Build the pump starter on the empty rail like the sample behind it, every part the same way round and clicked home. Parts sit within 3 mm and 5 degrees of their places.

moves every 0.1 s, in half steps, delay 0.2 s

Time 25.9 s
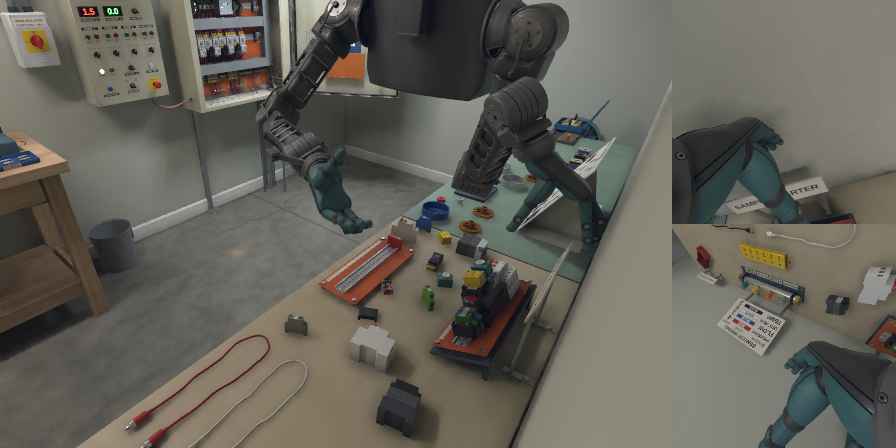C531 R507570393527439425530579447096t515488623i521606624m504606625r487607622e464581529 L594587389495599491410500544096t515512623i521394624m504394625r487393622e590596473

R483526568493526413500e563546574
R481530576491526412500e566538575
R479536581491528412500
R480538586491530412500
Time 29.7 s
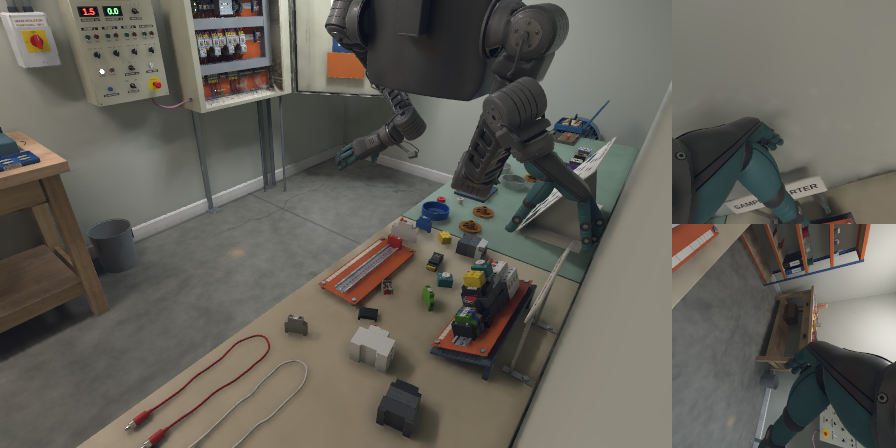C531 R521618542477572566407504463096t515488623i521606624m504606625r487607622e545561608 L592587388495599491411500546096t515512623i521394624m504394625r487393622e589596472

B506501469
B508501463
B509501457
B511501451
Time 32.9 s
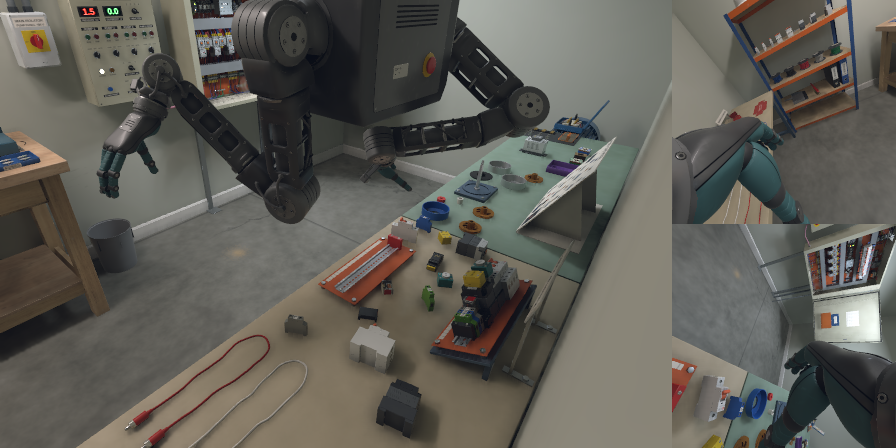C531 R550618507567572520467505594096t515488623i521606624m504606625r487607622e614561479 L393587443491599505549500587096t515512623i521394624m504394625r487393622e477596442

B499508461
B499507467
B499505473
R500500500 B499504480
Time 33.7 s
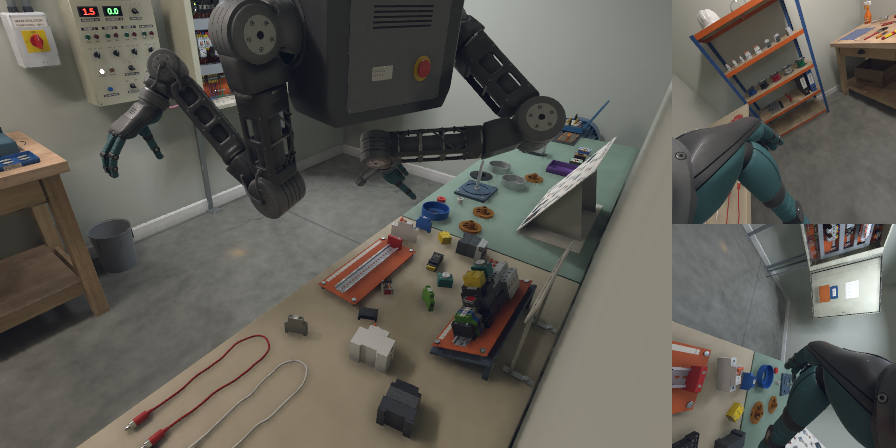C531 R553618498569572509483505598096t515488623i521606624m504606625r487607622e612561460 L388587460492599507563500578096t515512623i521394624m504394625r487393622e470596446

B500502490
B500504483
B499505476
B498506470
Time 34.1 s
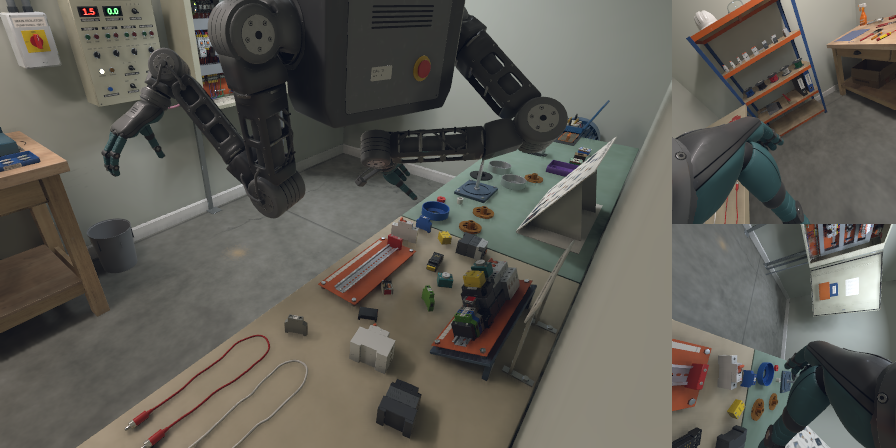C531 R553618496569572507486505599096t515488623i521606624m504606625r487607622e611561457 L387587463492599507565500576096t515512623i521394624m504394625r487393622e469596446

B497507464
B497508458
B497509453
B496511448
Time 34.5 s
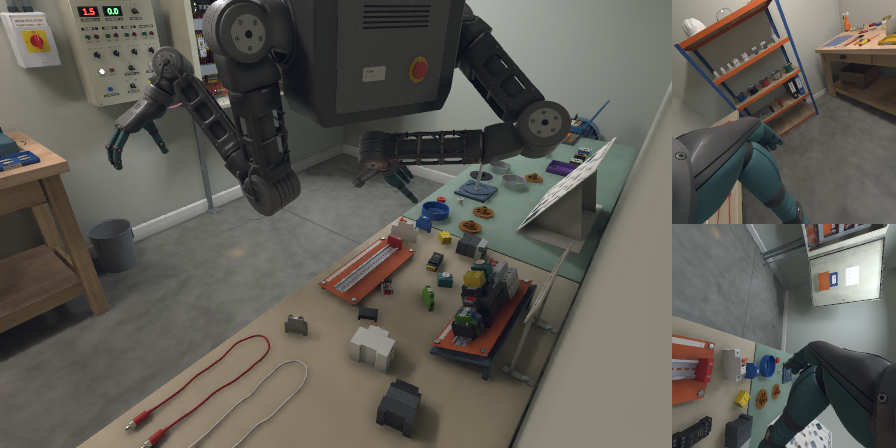C531 R555618491570572501494505600096t515488623i521606624m504606625r487607622e609561445 L386587472493599507571500570096t515512623i521394624m504394625r487393622e466596449

B494512443
B493514437
B492515433
B490516429
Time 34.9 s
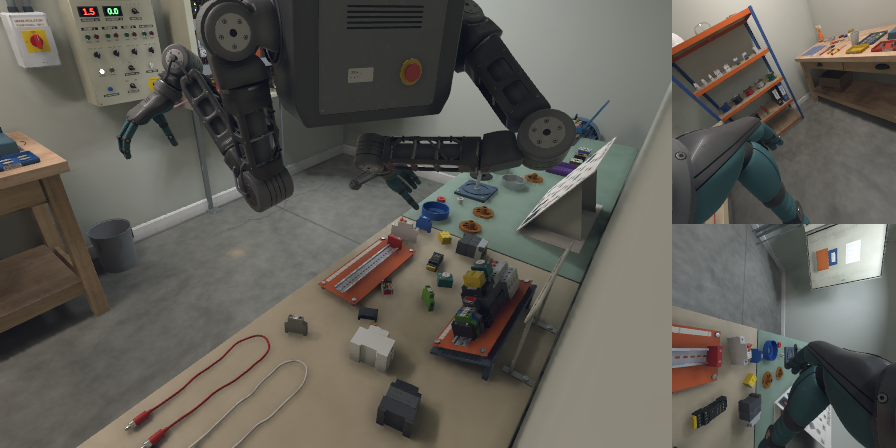C531 R556618481569572490510505599096t515488623i521606624m504606625r487607622e601561426 L387587489494599508581500558096t515512623i521394624m504394625r487393622e461596453

B489516426
B487517423
B485517420
B483518417
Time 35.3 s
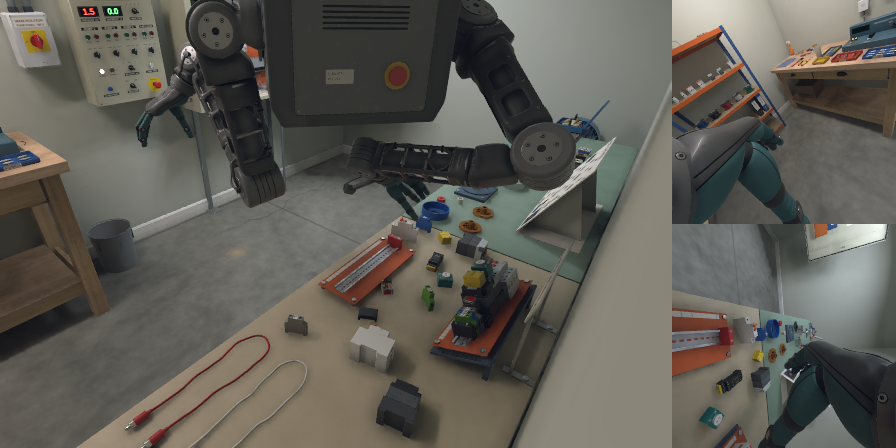C531 R555618463565572474533505594096t515488623i521606624m504606625r487607622e588561401 L392587511496599509593500537096t515512623i521394624m504394625r487393622e457596458

B482517415
B480516414
B478515413
B476515412
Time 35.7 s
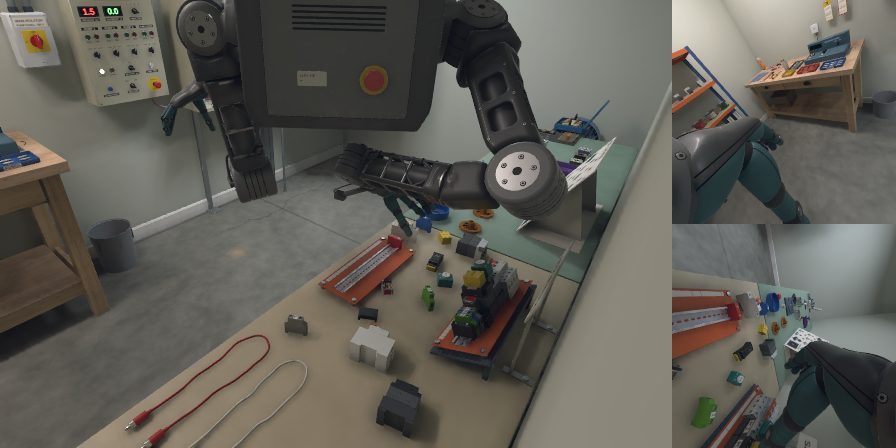C531 R550618443556572459555505583096t515488623i521606624m504606625r487607622e567561375 L404587529499599510599500513096t515512623i521394624m504394625r487393622e454596462

B476513412
B475511412
B475510413
B475508414
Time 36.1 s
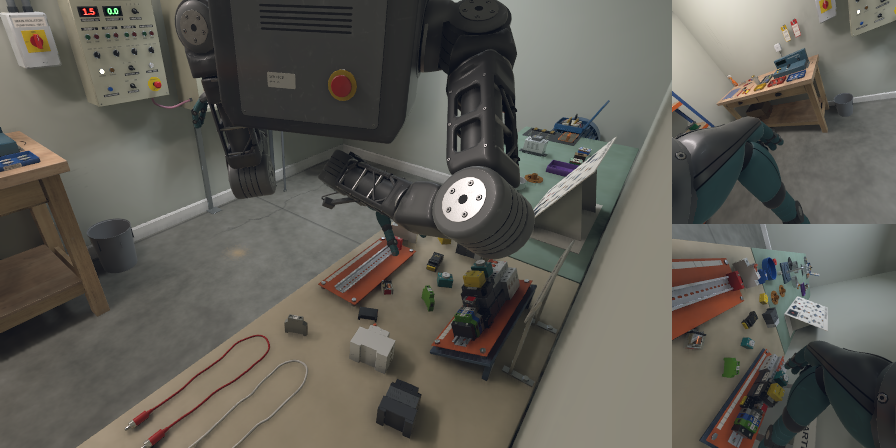C531 R542618424545572447573505569096t515488623i521606624m504606625r487607622e541561351 L420587541501599510600500491096t515512623i521394624m504394625r487393622e454596464

B475506416
B476504418
B477502420
B478501423
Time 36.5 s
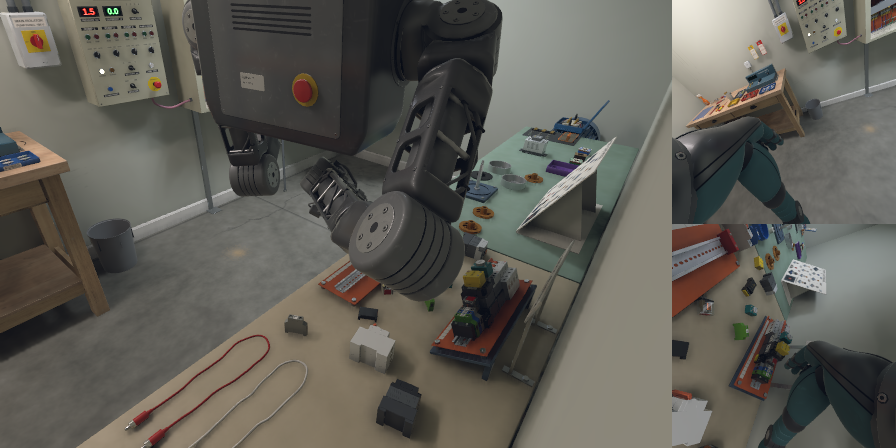C531 R532618404531572437587505548096t515488623i521606624m504606625r487607622e512561334 L443587547504599509594500466096t515512623i521394624m504394625r487393622e456596465

B479500427
B481499460
B483498490
B484497502
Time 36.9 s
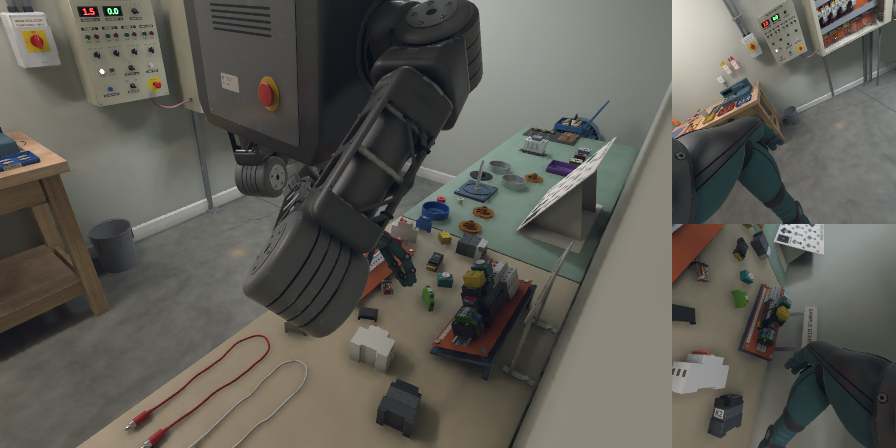C531 R520618387516572432596505528096t515488623i521606624m504606625r487607622e489561324 L464587546505599508584500446096t515512623i521394624m504394625r487393622e459596463

B485497501
B486498501
B487499501
B489499501
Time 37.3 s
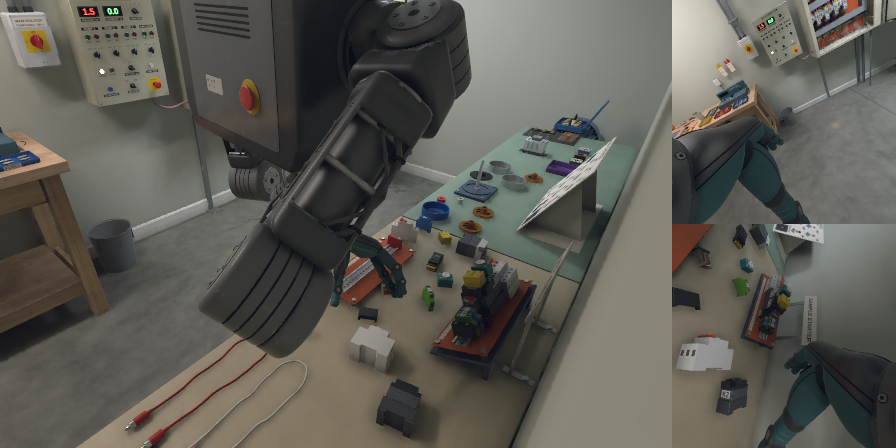C531 R516618382517572432596505528096t515488623i521606624m504606625r487607622e486561319 L460587542506599508585500447096t515512623i521394624m504394625r487393622e455596458

B491498500
B493499500
B494500500
B495499500
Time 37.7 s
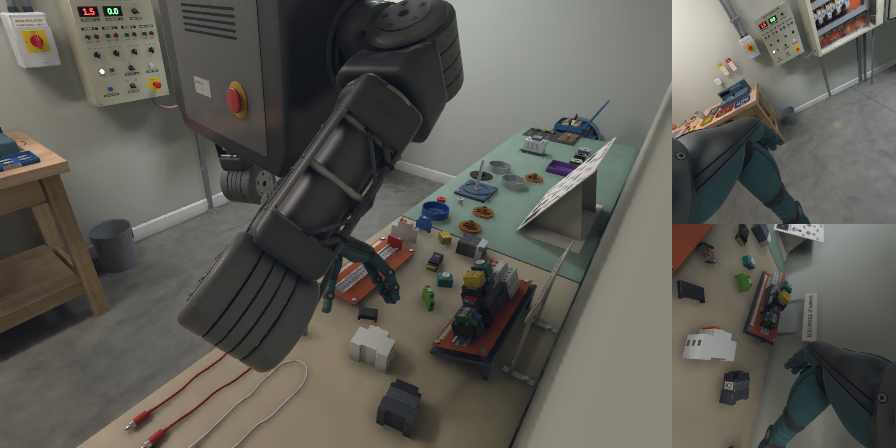C531 R514618379517572432596505528096t515488623i521606624m504606625r487607622e483561316 L457587538506599509585500447096t515512623i521394624m504394625r487393622e452596455

hold
hold
hold
hold
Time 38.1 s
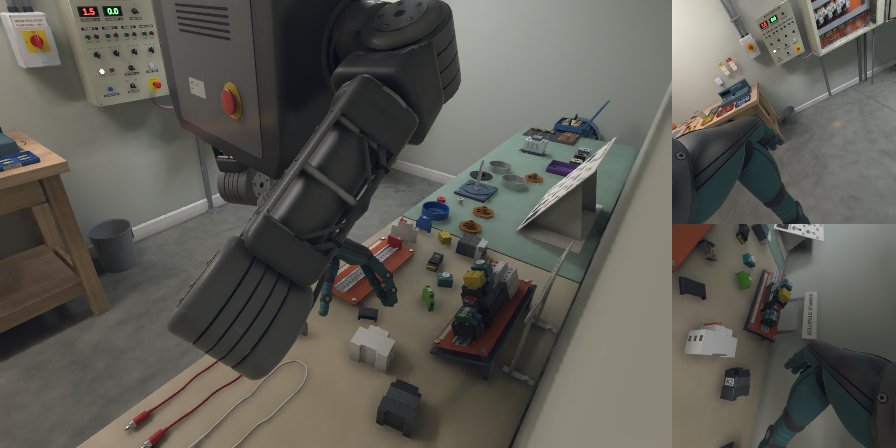C531 R512618377517571432596505528096t515488623i521606624m504606625r487607622e482561315 L456587537506599508585500447096t515512623i521394624m504394625r487393622e451596454

L506502500500504500500
L519504505499512502500
L539506511498522501500e492502508
L559510512497534503500e486502513
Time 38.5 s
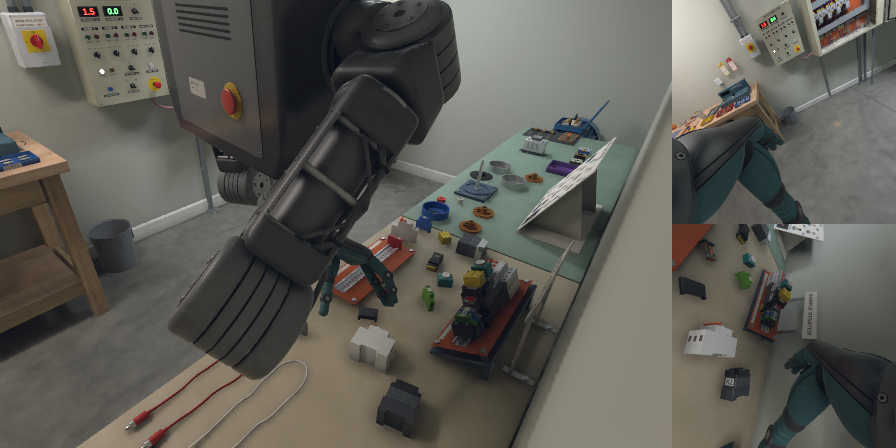C531 R512618378517572432596505528096t515488623i521606624m504606625r487607622e482561315 L457587537506599508583500445096t515512623i521394624m504394625r487393622e451596454

L578516511496546505500e484504512
L598524505496558507500e480504513
L616532495494568507500e477504516
L628542482492576508500e472502517
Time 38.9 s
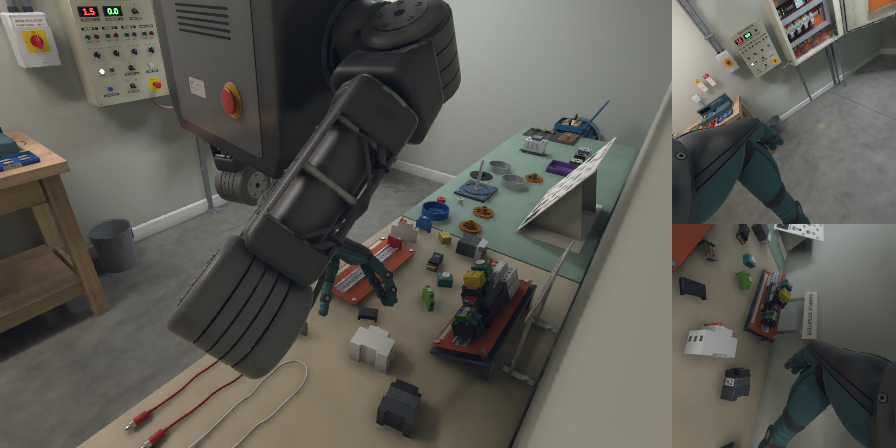C531 R512618378517572432596505528096t515488623i521606624m504606625r487607622e482561315 L470590539504600504565501424096t515512623i521394624m504394625r487393622e448597457

L635556461490584512500e470502519
L640568437488590513500e467502520
L637582410486596515500e465502521
L630592383482600514500e465498521
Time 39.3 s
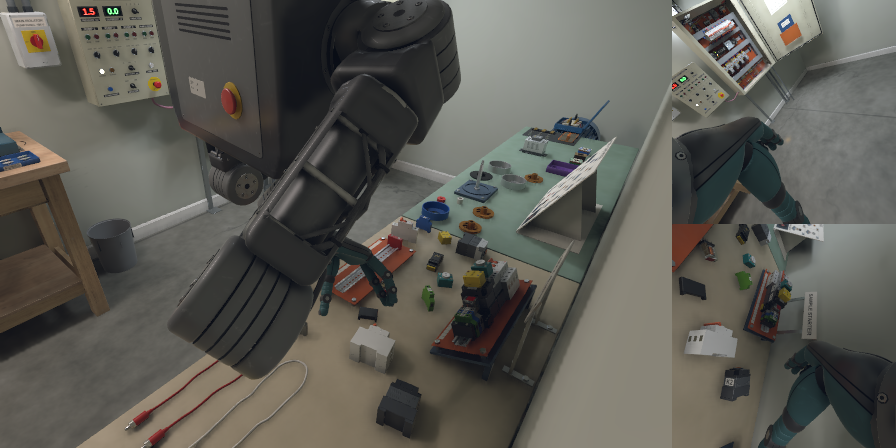C531 R512618378517572432596505528096t515488623i521606624m504606625r487607622e482561315 L501602531495600496506497400096t515512623i521394624m504394625r487393622e442598461

L621598355481602509500e469498522
L609596331476600504500e475498524
L596588311474598497500e483498524
L582574295470596489500e490496522
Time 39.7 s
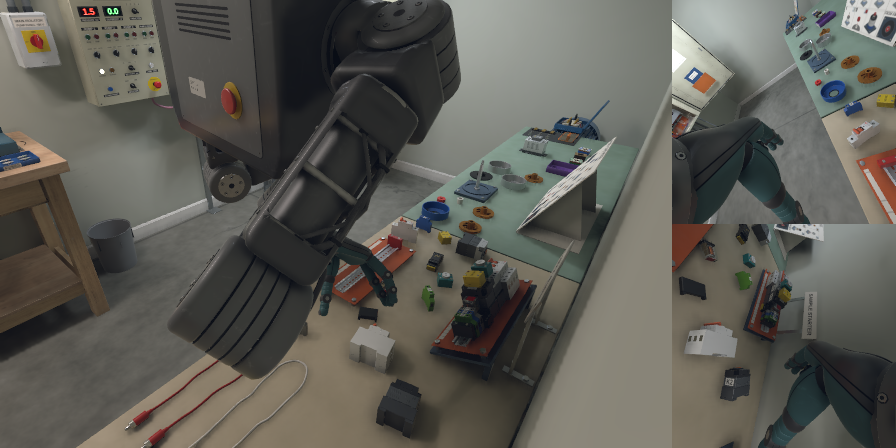C531 R512618378517572432596505528096t515488623i521606624m504606625r487607622e482561315 L523619507483598492446484417096t515512623i521394624m504394625r487393622e436597466

L563560283467590485500e498498522
L543544279464582482500e504498522
L520530286460574480500e506498522
L500520299459564482500e509496521
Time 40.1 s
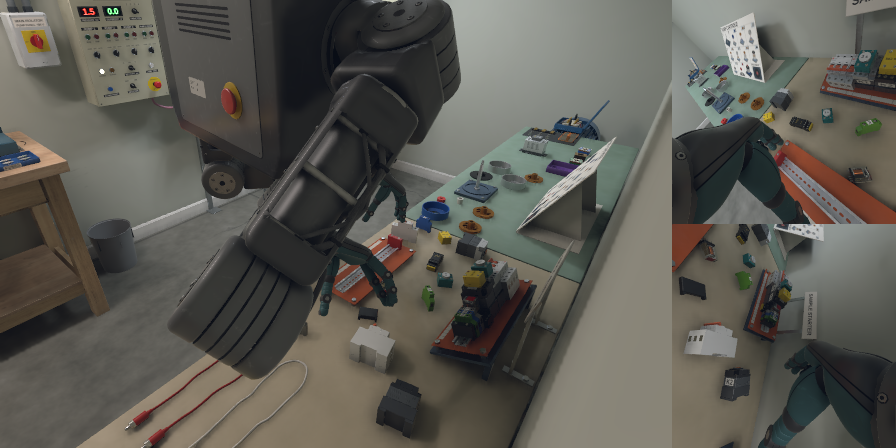C531 R512618378517572432596505528096t515488623i521606624m504606625r487607622e482561315 L539634458482597481404478481096t515512623i521394624m504394625r487393622e436597471

L480516318461554485500e507496521
L466512341461546489500e507496519
L457510365467538493500e505498518
L456508390470528496500e504498516
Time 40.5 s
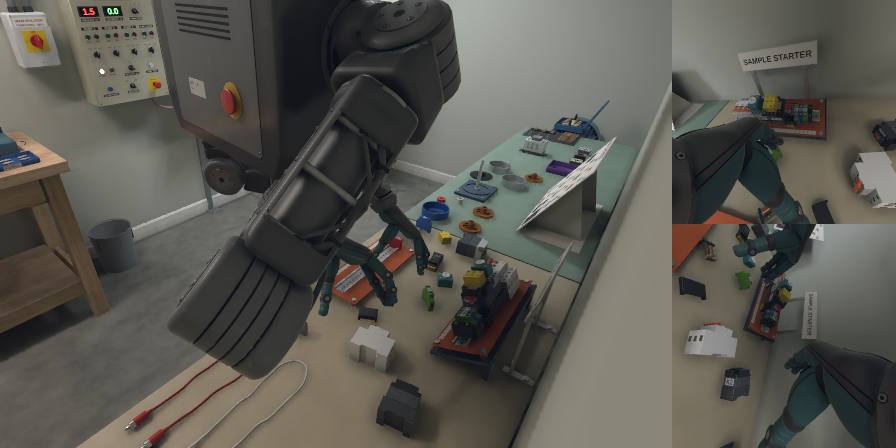C531 R512618378517572432596505528096t515488623i521606624m504606625r487607622e482561315 L536638418480591463404489526096t515512623i521394624m504394625r487393622e438596475

L458508413476522497500e503498513
L463506433480516498500e503496511
L472504453485512500500e502498509
L483502472490506499500e503498505
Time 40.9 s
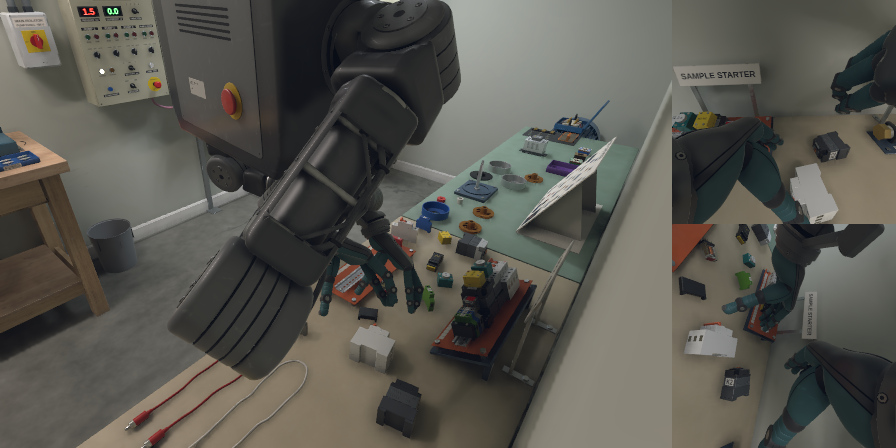C531 R512618378517572432596505528096t515488623i521606624m504606625r487607622e482561315 L528639400475585453409497542096t515512623i521394624m504394625r487393622e439596477

L493500488
hold
L500500500499500502500
L500500500
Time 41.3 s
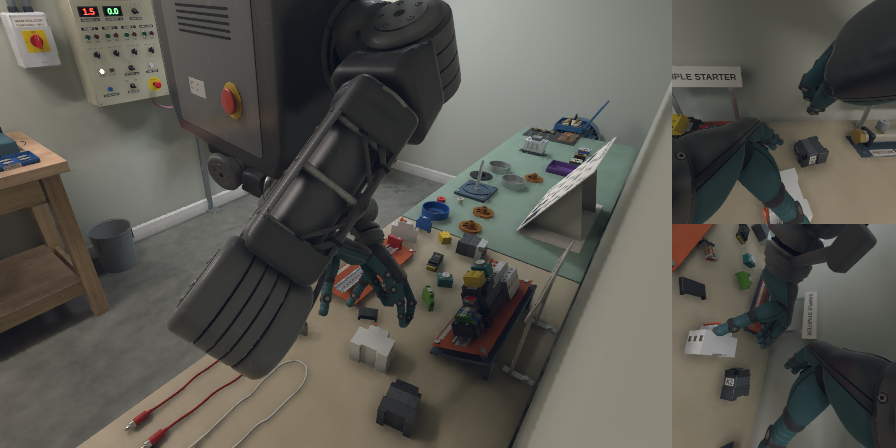C531 R512618378517572432596505528096t515488623i521606624m504606625r487607622e482561315 L524639395474582449411500546096t515512623i521394624m504394625r487393622e439595478

hold
L500502500498500499500
L502506501496500501500
L503518503493500504500
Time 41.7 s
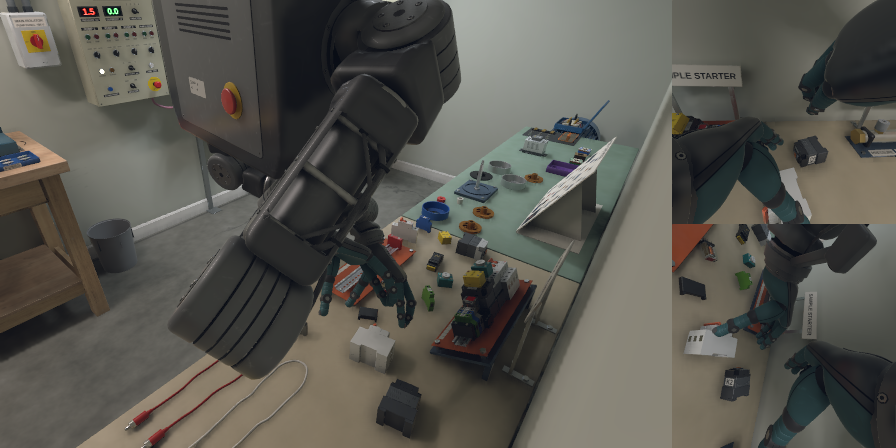C531 R512618378517572432596505528096t515488623i521606624m504606625r487607622e482561315 L524639395473582449411499546096t515512623i521394624m504394625r487393622e439595478

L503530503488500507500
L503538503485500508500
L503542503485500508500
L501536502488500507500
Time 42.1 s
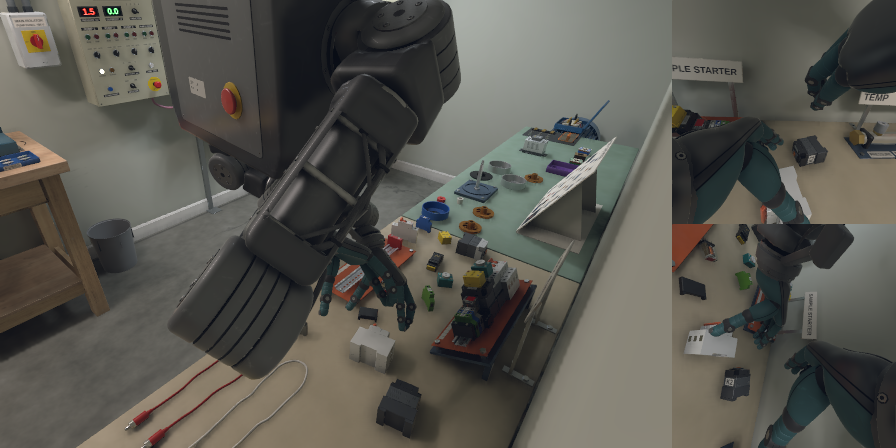C531 R512618378517572432596505528096t515488623i521606624m504606625r487607622e482561315 L524644395470577443411500546096t515512623i521394624m504394625r487393622e440595478

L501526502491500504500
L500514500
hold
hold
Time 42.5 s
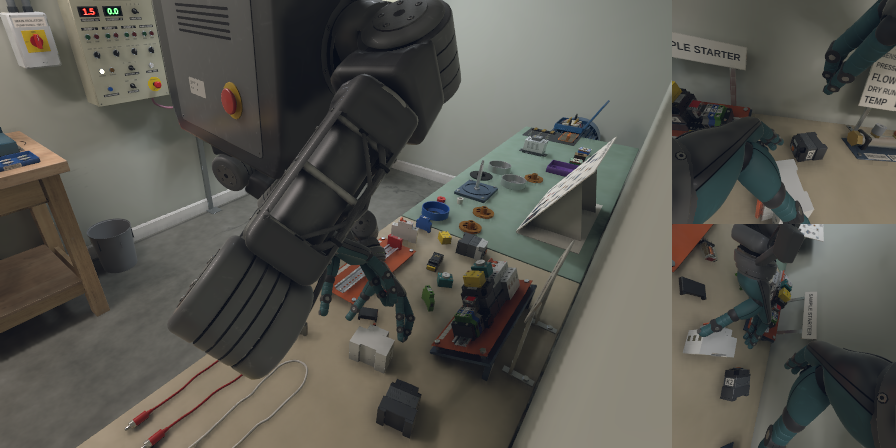C531 R512618378517572432596505528096t515488623i521606624m504606625r487607622e482561315 L525650395467571437411500546096t515512623i521394624m504394625r487393622e442595477

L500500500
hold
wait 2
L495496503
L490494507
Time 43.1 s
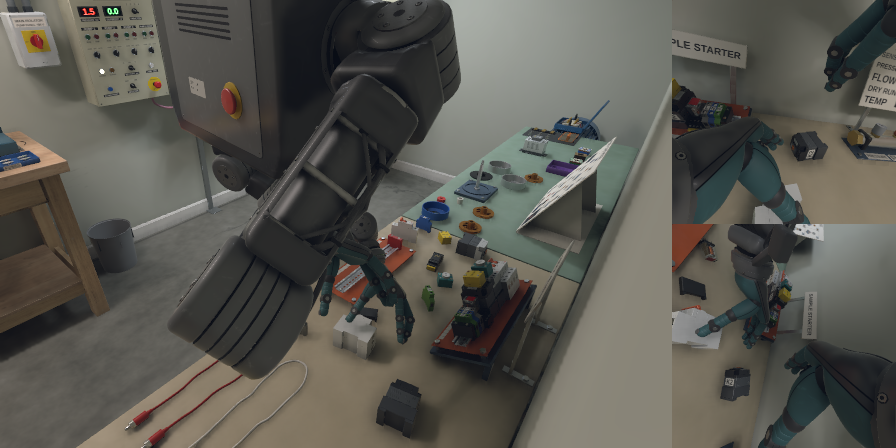C531 R512618378517572432596505528096t515488623i521606624m504606625r487607622e482561315 L525650395467571437411500546096t515512623i521394624m504394625r487393622e442595477

L479494515498502501500
L469494521
L464496523498502501500
L464500523
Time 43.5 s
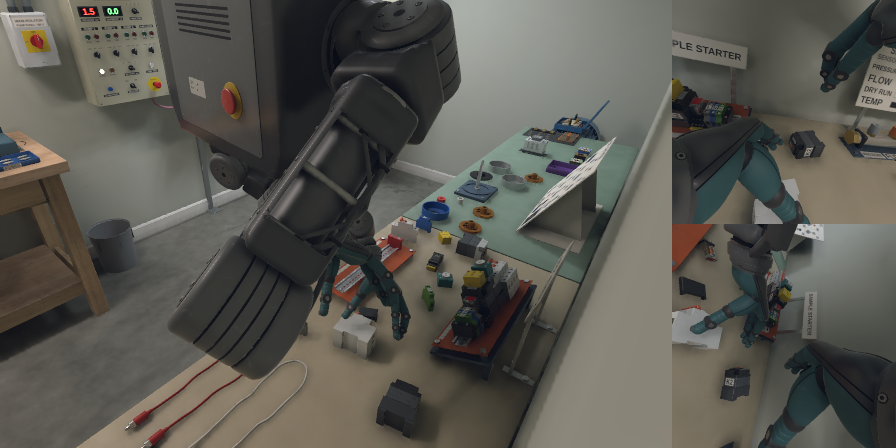C531 R513618378517572432596505528096t515488623i521606624m504606625r487607622e482561315 L521649398466570437412500547096t515512623i521394624m504394625r487393622e438595480

L474504518500502500500
L485504510500502500500
hold
hold
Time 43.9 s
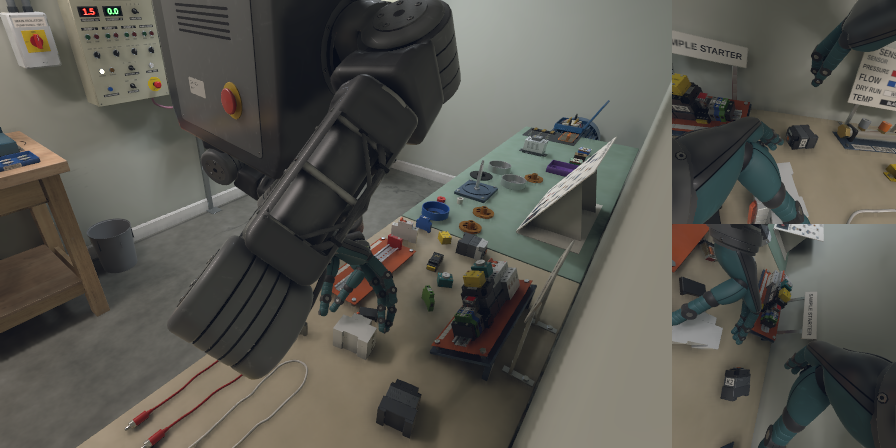C531 R512618378517572432596505528096t515488623i521606624m504606625r487607622e482561315 L515649401465569437412500548096t515512623i521394624m504394625r487393622e433594483

L500500500
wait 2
L500508500
L500518500
L500532500
L501542498
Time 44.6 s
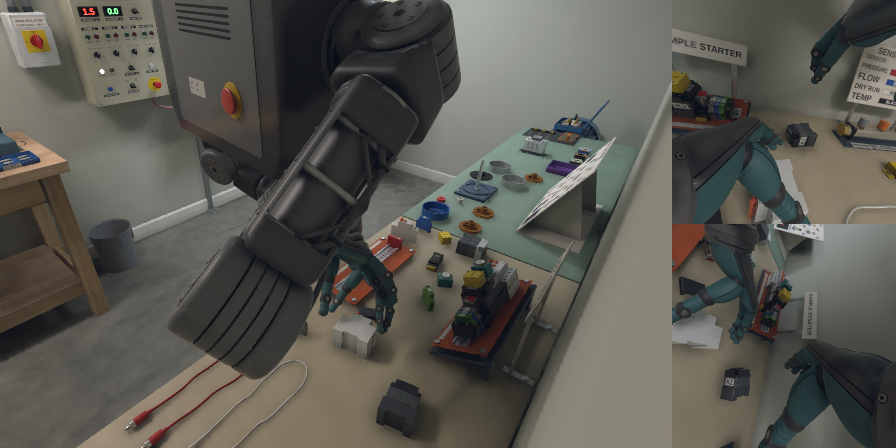C531 R512618378517572432596505528096t515488623i521606624m504606625r487607622e482561315 L515651402465569437412500548096t515512623i521394624m504394625r487393622e434594483

L501542498
L500534500
L500522500
L500512500
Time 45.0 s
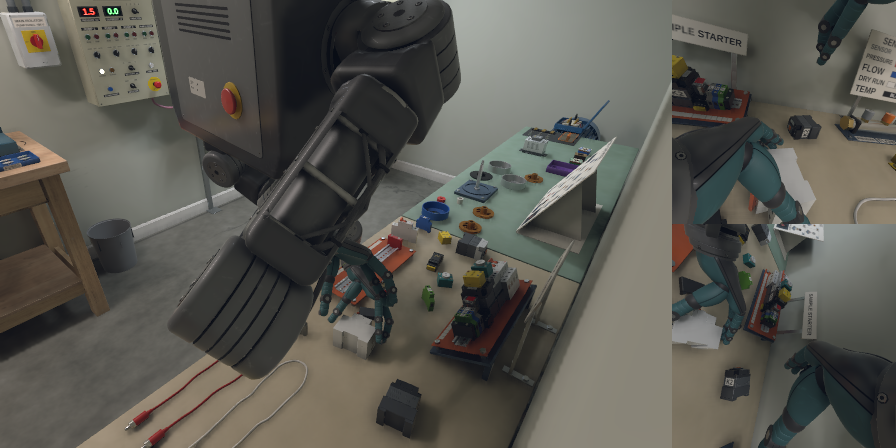C531 R512618378517572432596505528096t515488623i521606624m504606625r487607622e482561315 L515659401465569437412500548096t515512623i521394624m504394625r487393622e436595480

hold
hold
L500500500
hold
hold
